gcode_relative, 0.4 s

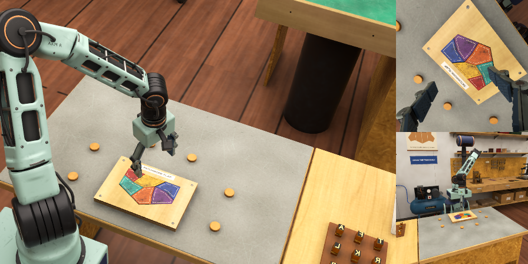R 420 -86 120, 10 -2 -99, -88 47 -10, 105. Base. Camera -469 -412 1209, 68 17 -71, 34 -94 10

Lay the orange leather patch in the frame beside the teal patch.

G91 G1 X11.2 Y-2.6 Z23.6 A-0.4 B-2.0 C0.0 S109.5
